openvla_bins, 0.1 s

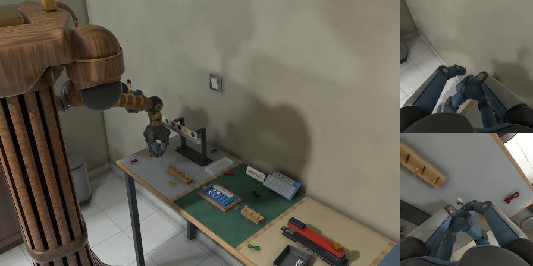R -210 109 1914, 2 86 50, -61 -39 69, 0, tips 0 19 148, 8 0 177, 0 -23 111, -7 0 176. L -324 -144 2131, 27 25 93, 50 -86 9, 0, tips 0 -19 148, 15 0 179, 0 24 109, -15 0 179. Base. Camera 1059, -2 -88 -48

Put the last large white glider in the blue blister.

132 128 119 126 152 144 1 128 128 128 128 128 128 128 128 128 128 128 128 128 128 128 128 128 128 1 128 128 128 128 128 128 128 128 128 128 128 128 128 128 128
